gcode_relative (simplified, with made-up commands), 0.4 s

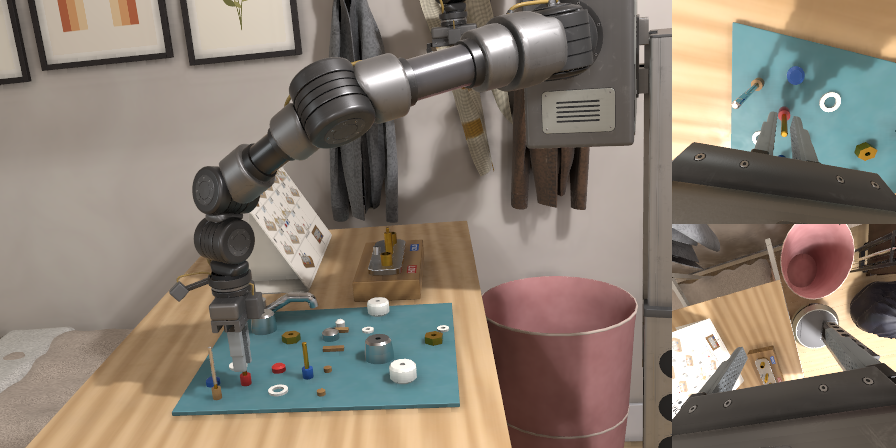R 380 -399 410, 0 0 -100, -97 -24 0, 110. L 552 520 52, 0 0 -100, 23 -97 0, 20. Base. Camera -57 1492 575, 38 -89 -26, -92 -37 -10

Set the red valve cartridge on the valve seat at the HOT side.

T2 G91 G1 X0.4 Y-0.2 Z-1.7 A0.0 B0.0 C0.0 S6.0
